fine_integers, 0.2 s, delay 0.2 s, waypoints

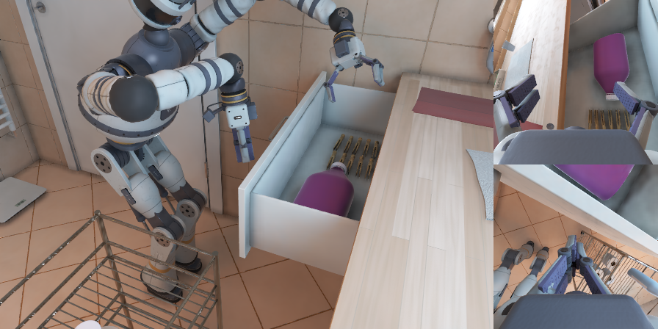R 400 -138 166, 21 -9 -97, 44 -88 17, 0. L 623 80 292, 40 -70 -59, -84 -2 -54, 120. Camera 742 -917 739, -32 75 -58, 92 40 0
40035,-13820,16572,29089,7025,2858,0,62289,7986,29245,16780,-20893,13439,11999

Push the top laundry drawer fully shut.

40343,-14120,13970,29254,6919,2796,0,62303,7989,29301,16647,-20891,13491,12000
